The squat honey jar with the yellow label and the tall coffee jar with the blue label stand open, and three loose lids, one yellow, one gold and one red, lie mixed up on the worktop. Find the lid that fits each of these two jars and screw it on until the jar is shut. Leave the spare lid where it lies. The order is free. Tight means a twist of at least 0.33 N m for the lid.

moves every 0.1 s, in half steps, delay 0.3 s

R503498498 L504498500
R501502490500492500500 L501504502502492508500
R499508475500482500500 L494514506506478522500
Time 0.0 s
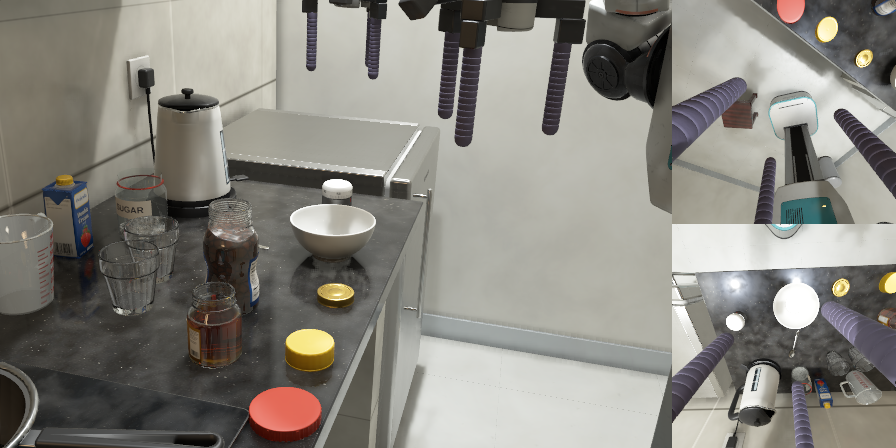C523 R511550533500600500550500413116e598457495 L543546419500600500450500587116e639459416

R498512459500470500500 L489522509511468530500e535484488
R497518445501458502500 L488528512515466536500e536488467
R494520440501452502500 L487532513517466536500e532492457
R493522439500450500475 L485534514518466534500e523496460
R493524439498448501500 L484538519521468531500e512500469
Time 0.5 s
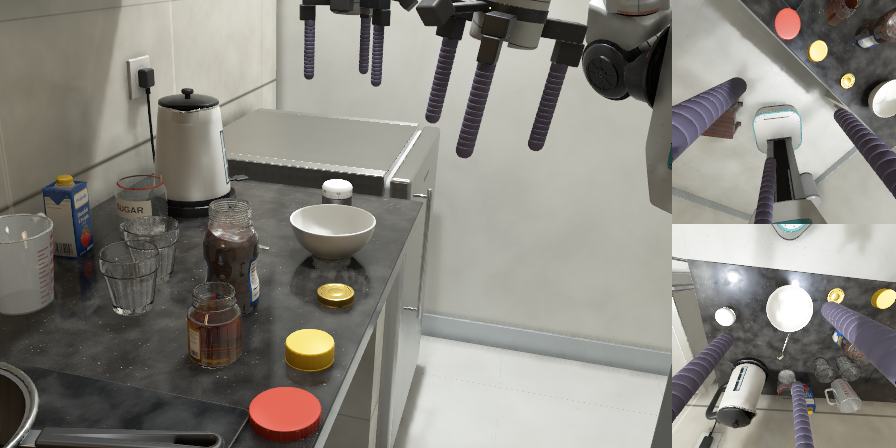C523 R510553527500600500564500423116e598458494 L541550421483599504437486576116e644456415

R491526440498448501500 L483542522523472530500e503502486
R492524437500448500500 L484542519522472529500e496502498
R492526432500444500500 L484538517522472529500
R492528430498442501500 L486534515527474528500
R491528428498442501500e480510494 L488530514529474529500
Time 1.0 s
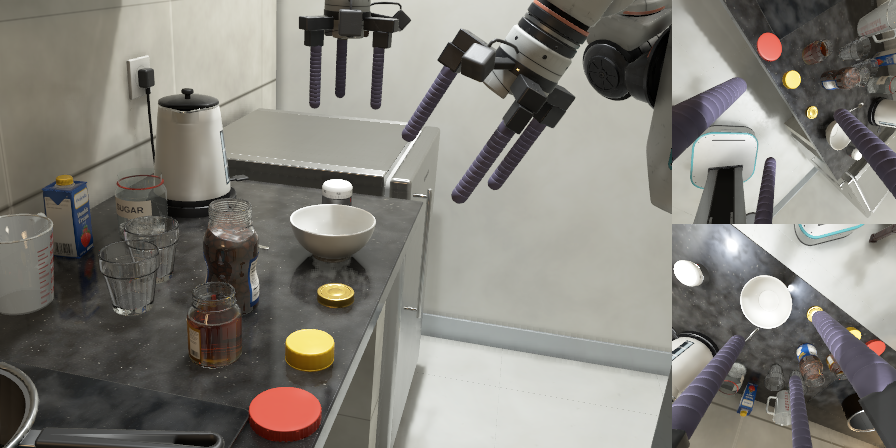C523 R508560510500600500593500463091e598458493 L536561425453587512427453549116e651455408

R492530421500434500500e477514488 L490526511526478527500
R488540402500418500500e466518490 L494524509518486517500
R484546388498406501500e457522491 L495516508509492511500
R484548381498402501500e451528488 L499506505503498505500
R486552384498402501500e447534485
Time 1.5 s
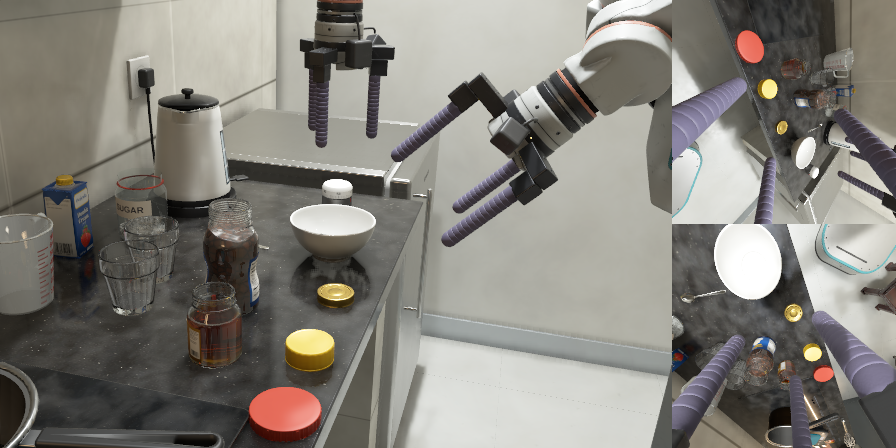C523 R505569489500600501598500522091e594460491 L532570429430569517433428519116e647457404

R486560389498400501500e440544482 L503498501
R486572396498402501500e435552481
R486586408498406501500e431562479
R489598427498418501500e434566477
R494600452498440501500
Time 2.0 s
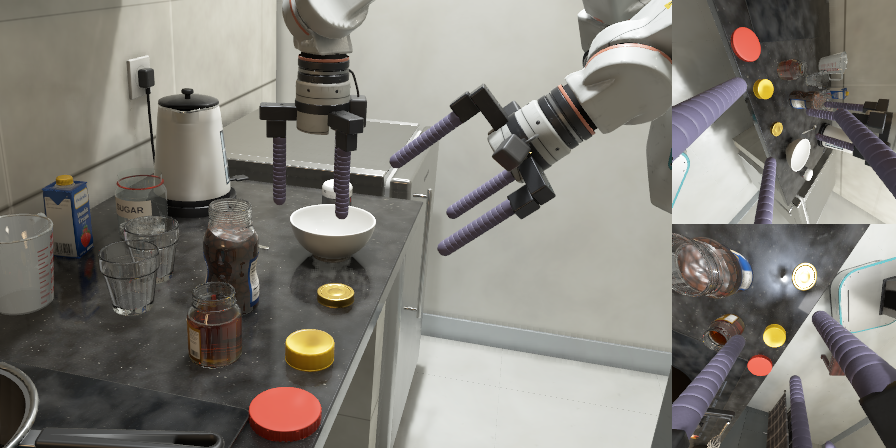C523 R500585458500600500539499592091e581468488 L532572430428567517435426516116e644459402

R498590473499462503500
R499566491499482503500
R502538499
R503514501
hold
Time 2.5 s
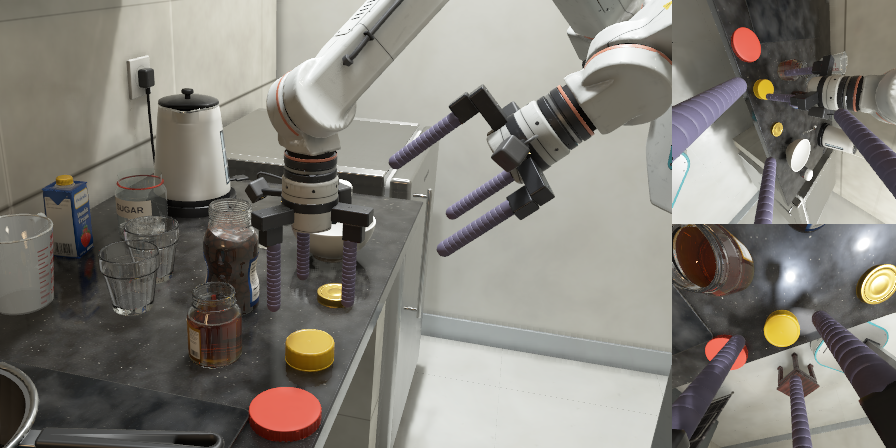C523 R498610442501600501482499598091e566484482 L531572430428567517435426516116e644459402

hold
R501498502
hold
hold
R502496503 L503496501
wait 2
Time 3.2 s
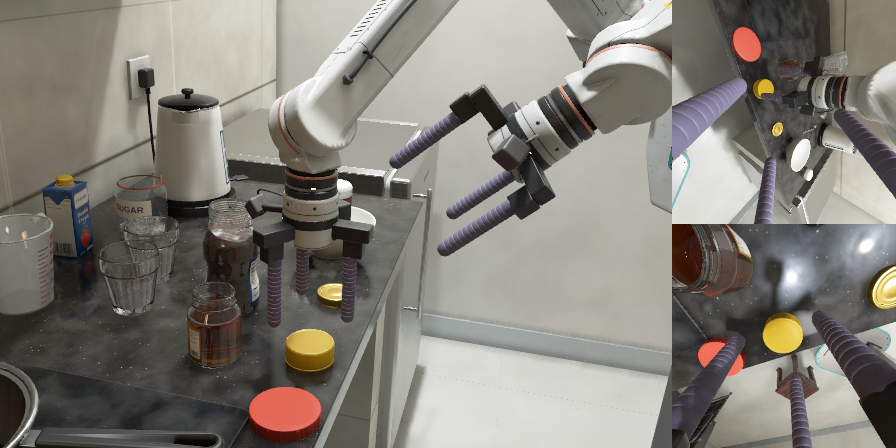C523 R498613442500600500481500598091e564487481 L531572430428567517435426516116e644459401

R503498501
L503498501
R503500501
R503510498
R506524494
R508542493
R506552494e486540481
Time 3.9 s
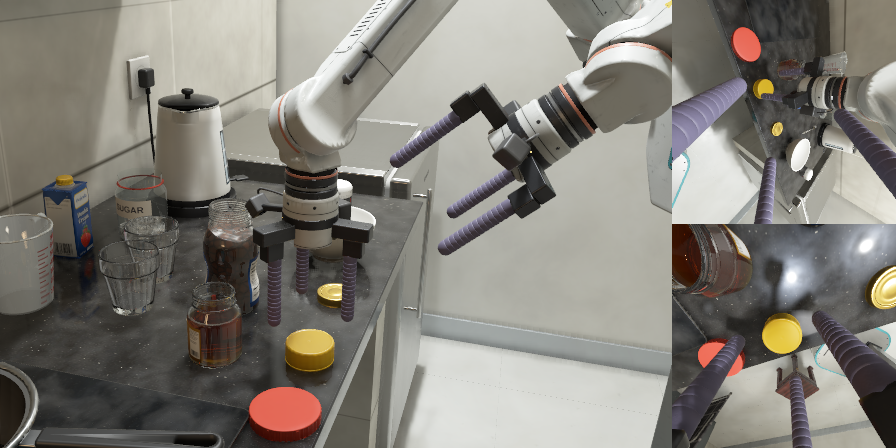C523 R498614443500600500481500598091e564487481 L532572430428567517435426516116e645458402

R503550498e486540481
R502538499
R503520501
R503506501
hold
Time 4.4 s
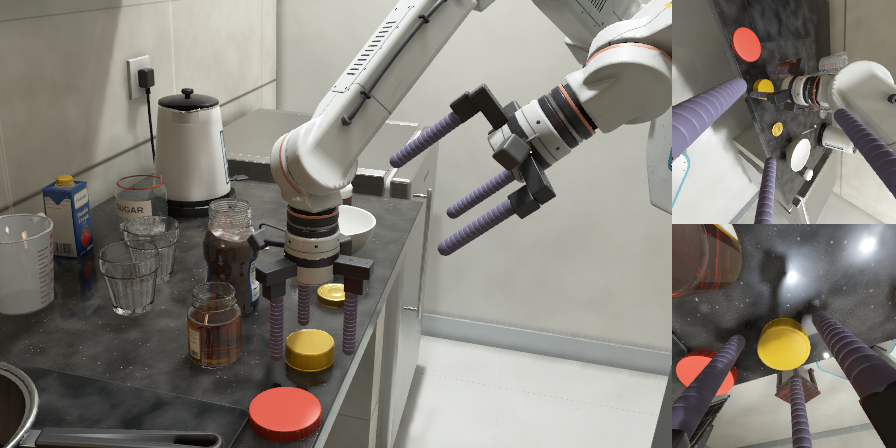C523 R499625441500600500481500598091e562494478 L532572430428567517435426516116e645459402

R503498501500500500460
R503498501500500500460
R500498500500500500460
R500496500500500500460
R503496501500500500490
R503498501498500501490
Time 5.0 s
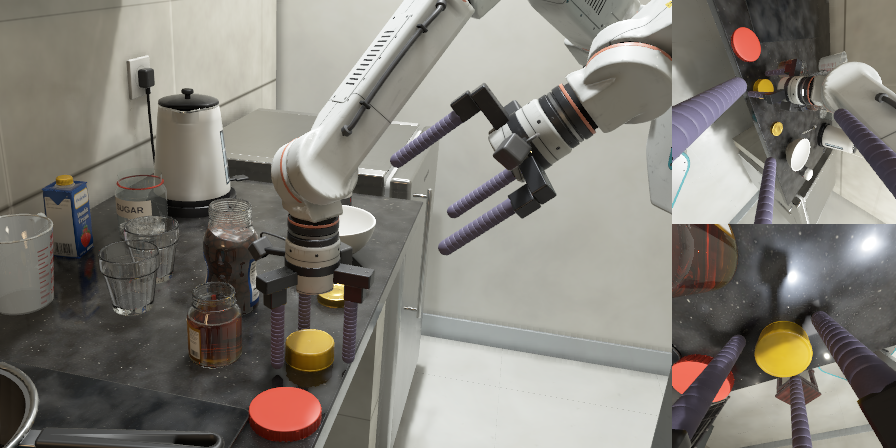C523 R499628441500600500481500598082e561496477 L532572430428567517435426516116e645459402

R503498501500500500490
R501498502500500500500
hold
hold
hold
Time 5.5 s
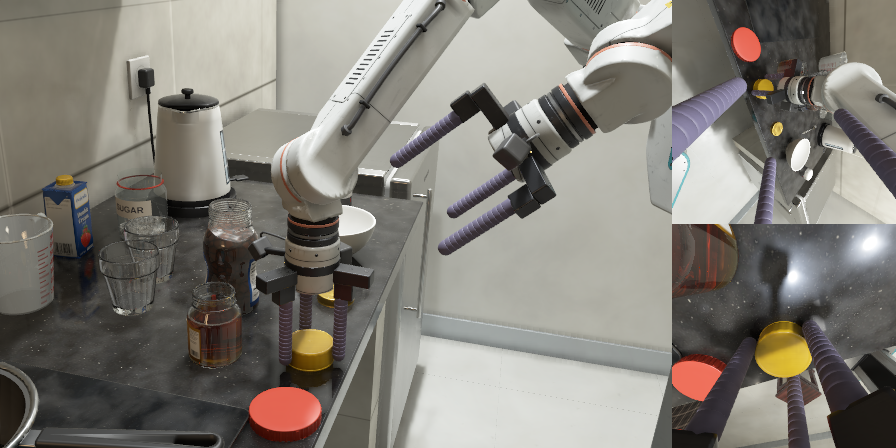C523 R499628441500600500481500598064e561496477 L532572430428567517435426516116e645459402

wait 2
R503482501
R503462501
R503436501
R503414501
R500392504e528452516
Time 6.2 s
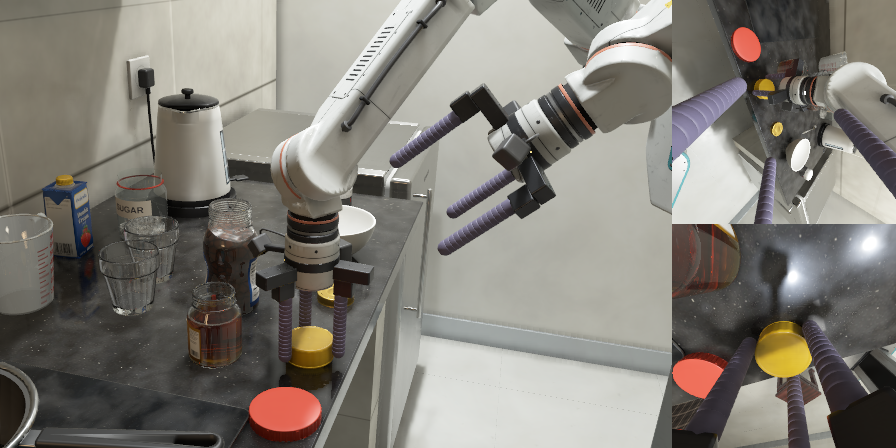C523 R499625441500600500481500598064e561495478 L531572430428567517435426516116e645459402

R496382509
R487382522
R474392539
R457412561e494478544
R444434578e480492545
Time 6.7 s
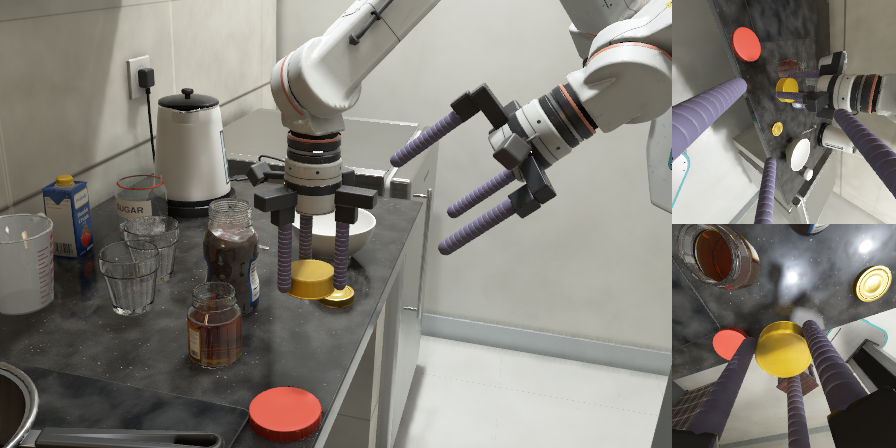C523 R498599442499600500481500598064e568481483 L532572430428567517435426516116e645458402

R442462582e469504545
R447482574e466510537
R461494556
R477496535
R492498517 L504498500
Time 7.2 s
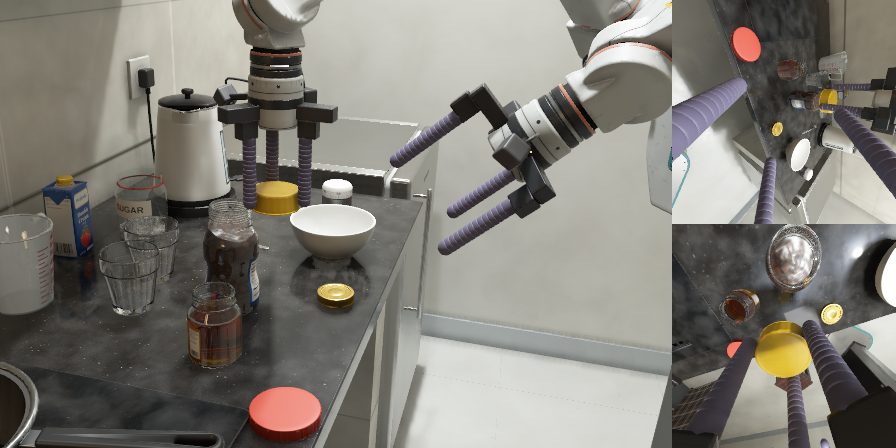C523 R485581460500600500481501598064e567474496 L532572430428567517435426516116e645459401

hold
hold
hold
R502498499
hold
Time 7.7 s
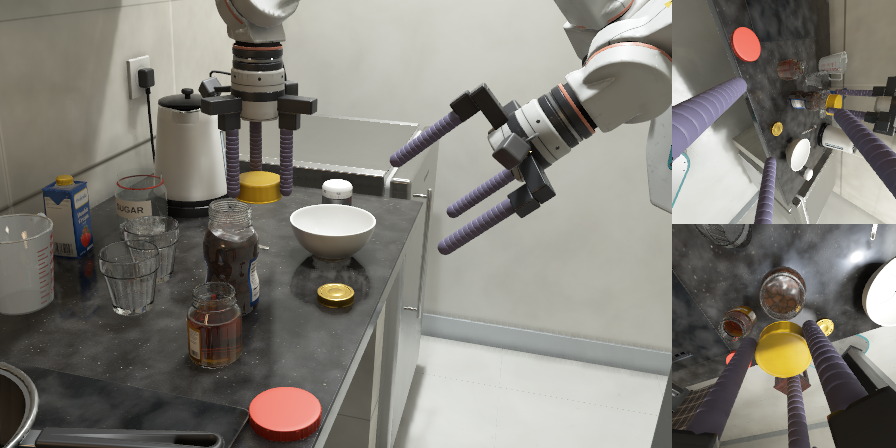C523 R480581467500600500481500598064e563475501 L532572430428567517435426516116e645458402

hold
hold
Le495508484
hold
Le495508480
hold
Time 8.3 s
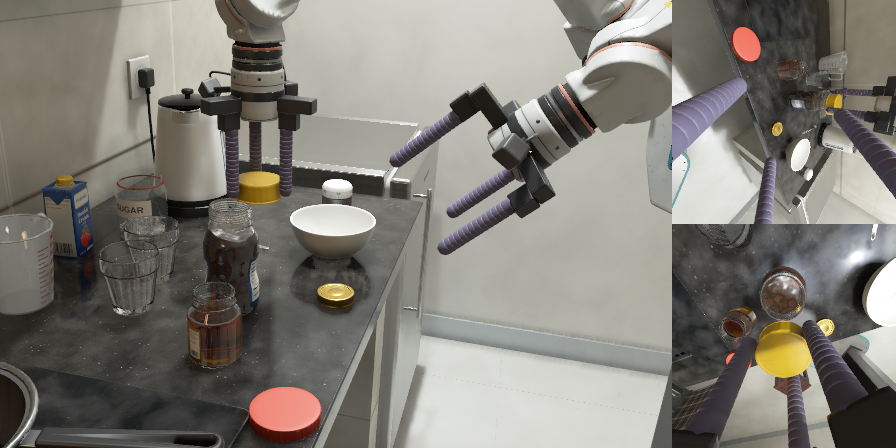C523 R479581467500600500481500598064e563475501 L532572430428567517435426516116e645458402

Le495510480
hold
Le495510480
Le494510478
Le495510480
